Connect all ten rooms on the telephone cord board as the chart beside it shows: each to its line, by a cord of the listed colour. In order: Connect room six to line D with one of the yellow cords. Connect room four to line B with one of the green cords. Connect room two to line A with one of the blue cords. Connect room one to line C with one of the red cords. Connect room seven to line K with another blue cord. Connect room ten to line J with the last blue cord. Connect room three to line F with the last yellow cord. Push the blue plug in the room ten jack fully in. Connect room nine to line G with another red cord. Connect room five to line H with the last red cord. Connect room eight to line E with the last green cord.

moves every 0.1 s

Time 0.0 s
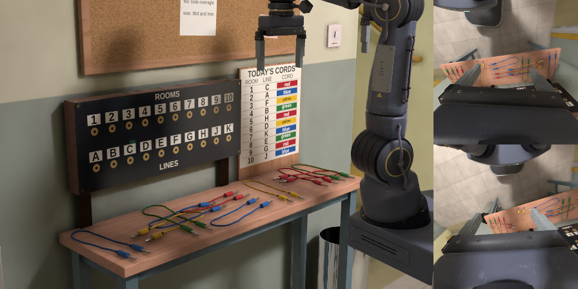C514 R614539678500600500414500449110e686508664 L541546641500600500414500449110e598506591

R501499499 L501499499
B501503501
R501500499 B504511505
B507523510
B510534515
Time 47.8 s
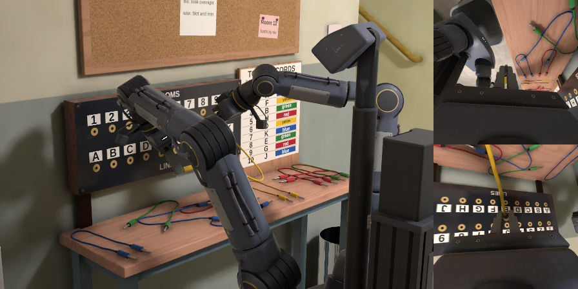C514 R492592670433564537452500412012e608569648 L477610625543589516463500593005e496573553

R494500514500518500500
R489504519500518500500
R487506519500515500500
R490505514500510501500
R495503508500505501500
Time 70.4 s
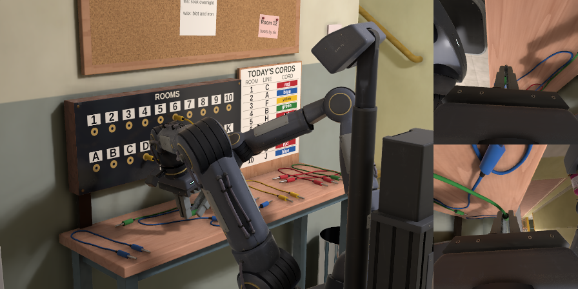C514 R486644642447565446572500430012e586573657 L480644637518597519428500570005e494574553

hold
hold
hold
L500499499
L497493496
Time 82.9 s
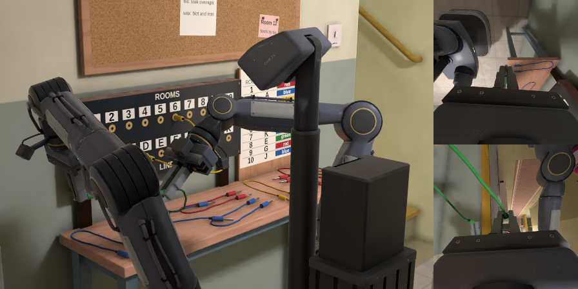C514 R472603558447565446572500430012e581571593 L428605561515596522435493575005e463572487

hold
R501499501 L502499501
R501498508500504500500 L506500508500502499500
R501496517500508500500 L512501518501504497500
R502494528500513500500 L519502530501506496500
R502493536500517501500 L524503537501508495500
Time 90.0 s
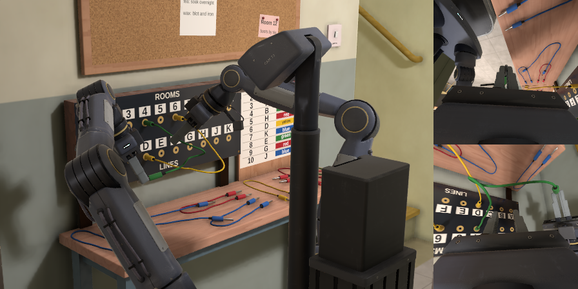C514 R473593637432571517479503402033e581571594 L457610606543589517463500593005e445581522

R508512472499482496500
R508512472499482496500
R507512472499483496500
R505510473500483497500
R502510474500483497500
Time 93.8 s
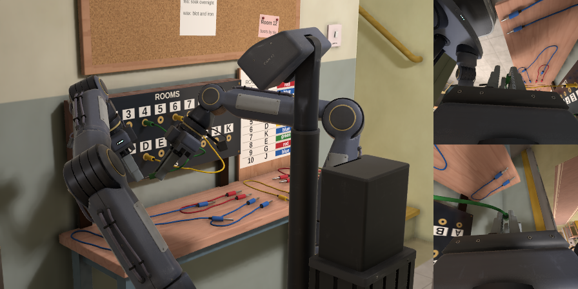C514 R464608609439578484527501404012e574570596 L453606601541589519459500591025e445580518

R502497504500517504500 L490501480498485502500
R502496504501518504500 L491505481498483502500
R502497504501518503500 L493507481497483502500
R503497504501517503500 L493508482497483502500
R503497505501517504500 L493508482498482502500
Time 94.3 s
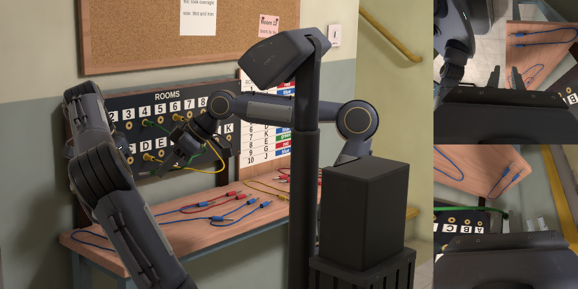C514 R465607612433574506494503400012e581571593 L448609591532591526433502574025e451575504

R503497505500517504500 L493507481498482502500
R502497505500517504500 L493507481498482502500
R501497506501517504500 L493508482497483502500
R500498507501517504500 L493508481497482502500
R499498508500516503500 L493507481498482502500
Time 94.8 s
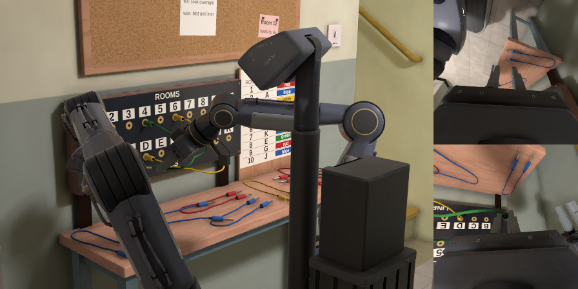C514 R465606616433568529462503407012e582571593 L443614581518593530412502547025e460572491

R497498510500515503500 L493507481498483502500
R495499512501515503500 L493507481497483502500
R492501515501515503500 L495506485498486502500
R487501519500514503500 L497504489499490502500
R480503525500512501500 L498502494499495501500
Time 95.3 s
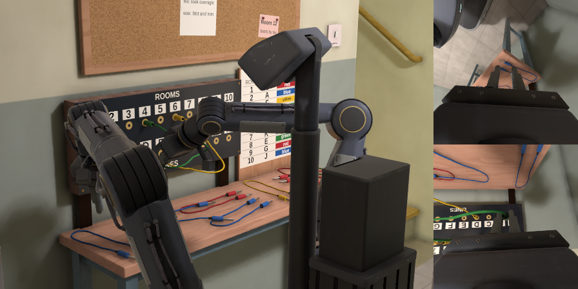C514 R461606624440565547438500421012e574570595 L440617573507595531402500521025e468571484

R475505530500510500500
R474509530500508501500e465499503
R477513526501506501500
R482519519
R489523513500501500500
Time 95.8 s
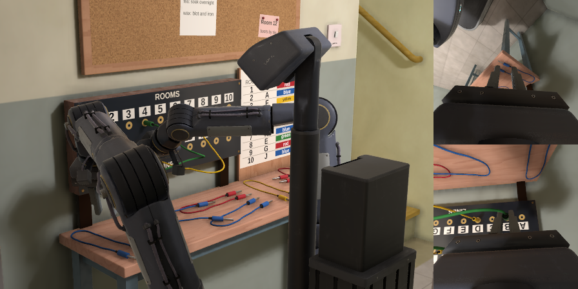C514 R448613638447564555428501430012e557570597 L439618572506595530402500519025e468571484

R494520508
R496515504
R499507502
R501502500
hold
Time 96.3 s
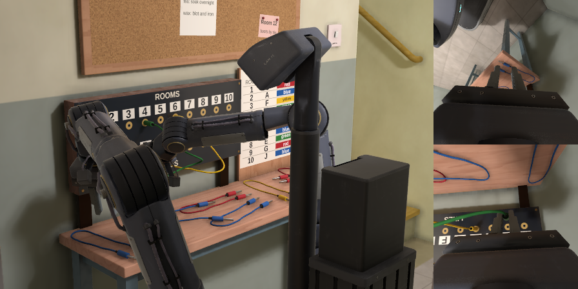C514 R446620641447565555428500431012e553570598 L439617572506595530402500520025e468571484

hold
R499493501
R497487504
R491488509
R486491514
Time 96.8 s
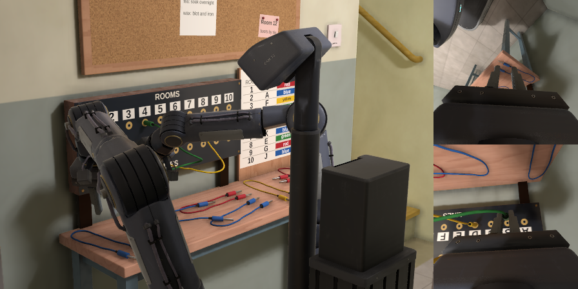C514 R444616643447565555428500431012e552571599 L439617572506595530402500520025e468571484

R485495516500500501500
R487498514
R489499512
R490499510
R491499510
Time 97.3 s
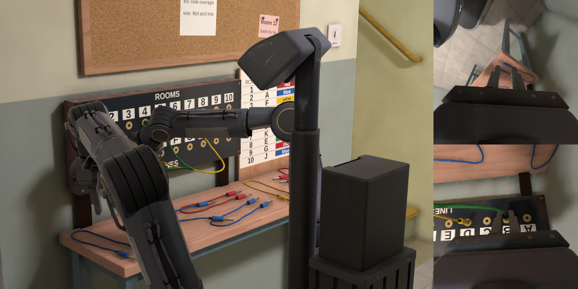C514 R436615651447565555428500431012e544573602 L439617572506595530402500520025e468571484

R491499510
R490499511
R490499511
R491499510
R491499510
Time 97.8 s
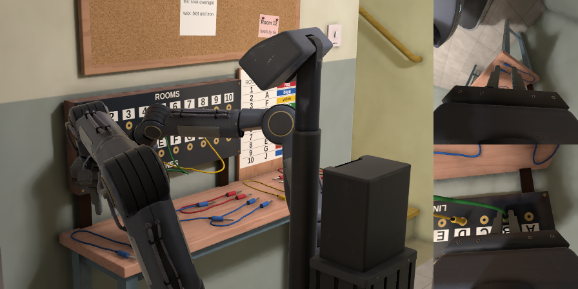C514 R433615654448566555428500431012e539575604 L440617572506595531402500520025e468571484

R491500511
hold
hold
hold
R497499504501500501500
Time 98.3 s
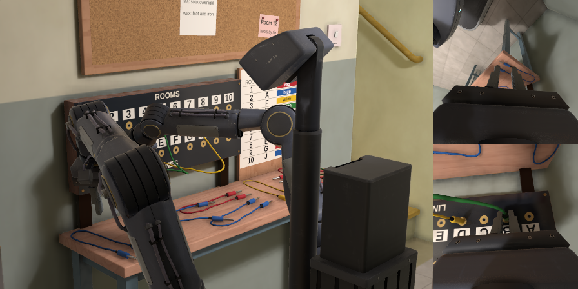C514 R433615654448566554428500431012e538576604 L440617572506595531402500520025e468571484

R500499500500500500514
R501499499
hold
hold
hold
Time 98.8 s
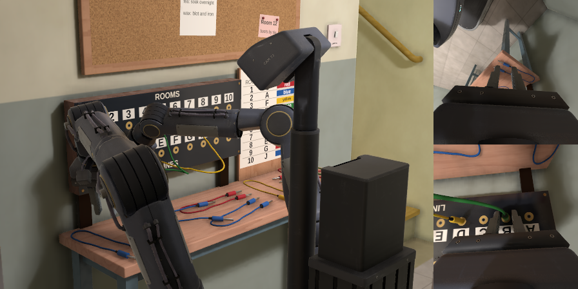C514 R432615654448566554428500431026e539575604 L439618573506595530402500520025e467571484

hold
R503499498
R508498492
R515496485
R524493477
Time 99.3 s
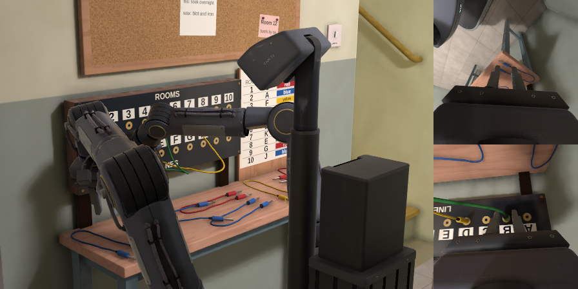C514 R437614650448566554428500431026e543574602 L439618572506595530402500520025e468571484

R530492471
R534492468
R535493468500500500500
R537492468501500501500
R537492469
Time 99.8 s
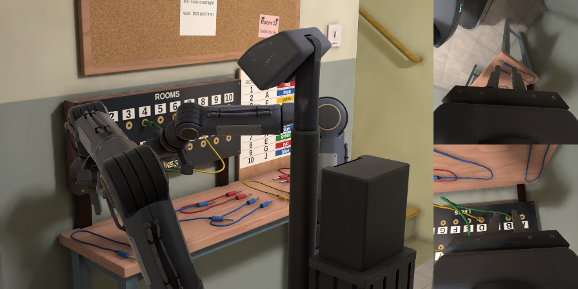C514 R456610632447565555428500431026e563569596 L439617572506595530402500520025e468571484

R530494475
R522496482500500500500
R511498491
hold
hold
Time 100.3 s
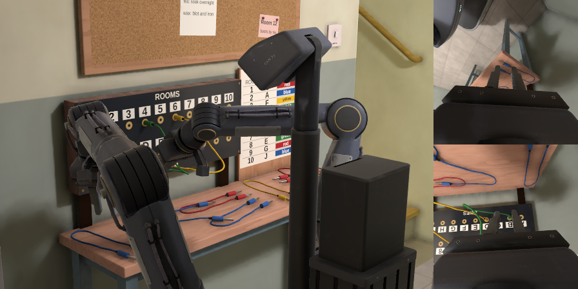C514 R463608626447565555428500431026e573570594 L439618572506595530402500520025e468571484

hold
hold
hold
B500496500
B500484500
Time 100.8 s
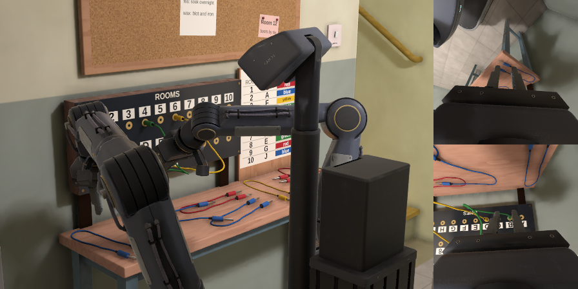C514 R464608626447565555428500431026e573569594 L440618573506595531402500520025e468571484

B500469501
B500456501
B500449501
B500447501
B500454501
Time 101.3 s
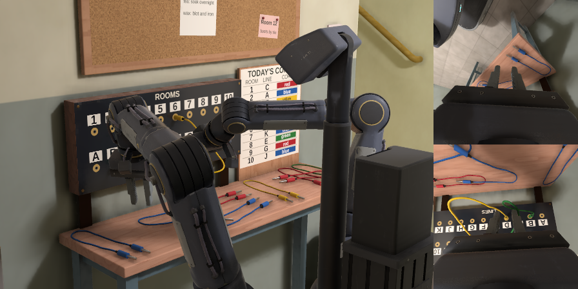C514 R482608644447565555428500430026e590570610 L459617591506595530402500519025e485571500

B500465501
R500499498 B500480500
hold
hold
hold
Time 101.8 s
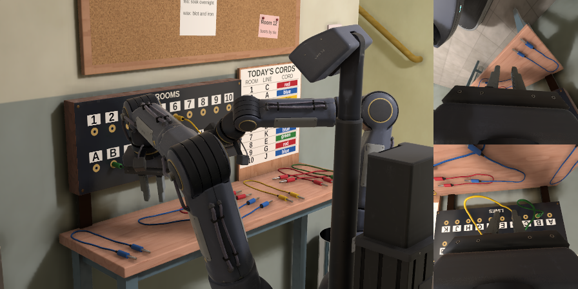C514 R487608649447565555428500430026e597569617 L464618595506595530402500519025e492571507

hold
hold
R506502497499497498500 L505502506502503499508
R511506495498494496500 L509506513505506497500
R516510494498490493500 L514510521508510496500
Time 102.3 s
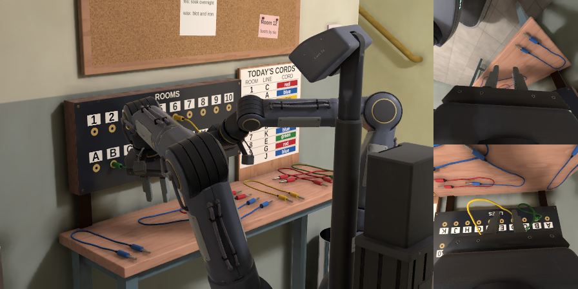C514 R490610648446568550433502426026e599570617 L466619600511593535403502526033e492571507

R520514494497487491500 L517513527510513495500
R521516497496487491500 L518513530511513494500
R519517501496487491500 L519513530511513494500
R517517504496486490500 L518513529511514494500
R517518506496486490500 L517513529511514494500
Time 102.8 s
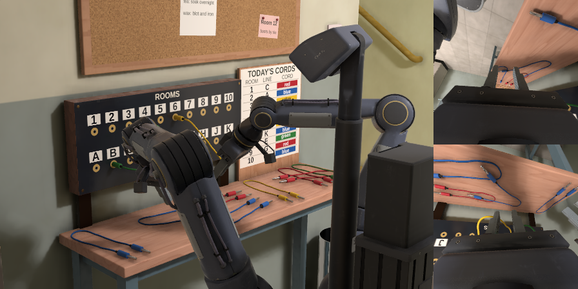C514 R501620648449580531455506411026e607571616 L476627616532583547414505551033e485572514

R516518508497487490500 L513512529511513494500
R516518510497486490500 L510512529511513494500
R514518511496486491500 L505512530511514494500
R512518511496486491500 L500510529511513494500
R510518512497486490500 L497508523509511495500
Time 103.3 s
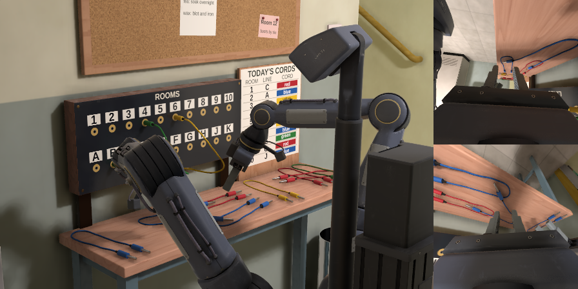C514 R508630654459590513481505402026e606571617 L479634632553568551429502571033e470578527

R507517513497486490500 L496505516506508497500
R503516515497486491500 L498502508504504498500
R499516516497487491500 L500500502
R498512513498490492500
R498509510498492495500
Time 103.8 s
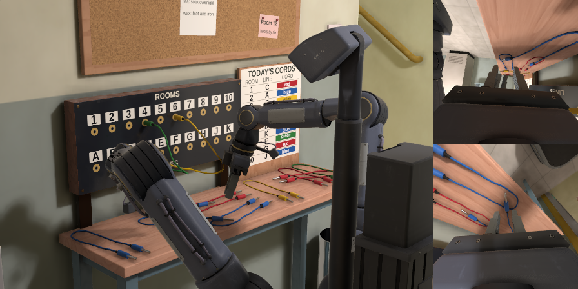C514 R508638662472596499504500400026e593571623 L478635636557564551434500575033e465581532

R499504505499496498500
R500501501500499499500
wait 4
R500499499 L500499499
hold
R500499499
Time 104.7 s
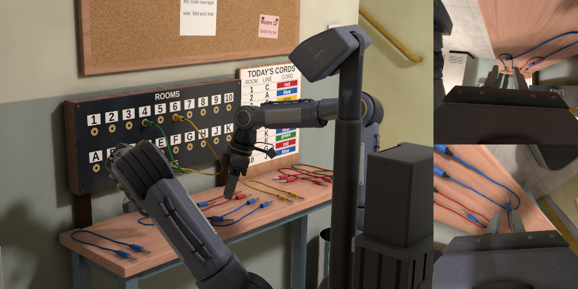C514 R508639663474597498506500400026e590571624 L478635636557564551433500575033e465581532

hold
hold
R500513497500502500500
R500528495500503500500
R500531496500503500500
R500527497500503500500
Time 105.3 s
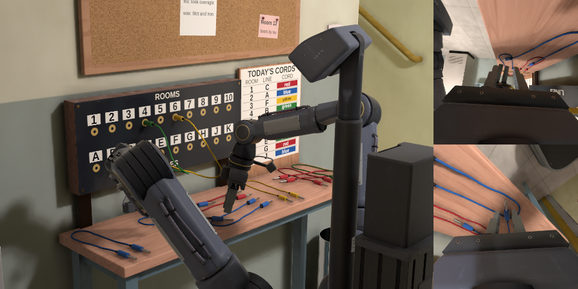C514 R507650661474597499502500400026e589571625 L478635636557564551433500575033e465581532

R500521498
R501516499
R501509499
hold
hold
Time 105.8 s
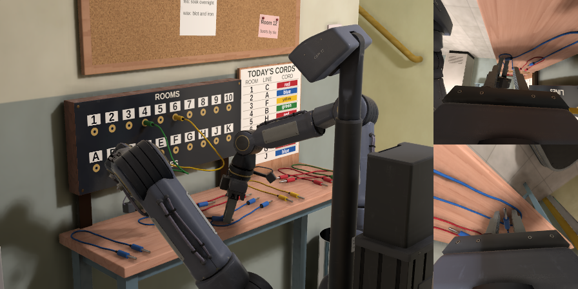C514 R507656661474597499501500400026e587571626 L478635636557564551433500575033e465581532

R500500499501500500474
hold
R501499499500500500500
hold
hold
